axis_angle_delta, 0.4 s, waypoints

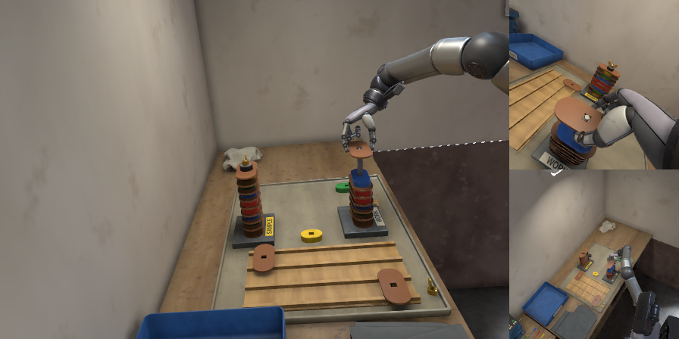R 410 -531 230, 12 41 -90, 96 -26 0, 32, tips 13 9 105, 13 69 106, 5 38 54, -8 36 48. Base. Camera 838 439 622, -15 -91 -38, -97 20 -11

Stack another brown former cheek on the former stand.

position: -0.1 -0.1 -1.6; rotation: 0.67 -0.61 0.43 1.3; gripper: 1.7; thumb: 0.1 0.8 0.0; index: 0.1 -0.8 0.0; middle: 0.0 0.0 0.0; ring: 0.0 0.0 0.0
